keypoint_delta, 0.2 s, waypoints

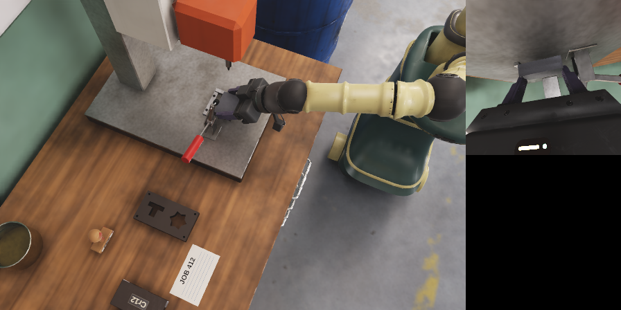R -20 881 533, -70 65 31, -40 0 -92, 70. Camera 961, -1 92 40, 100 1 0

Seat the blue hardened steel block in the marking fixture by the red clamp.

R489507506496500492504499510
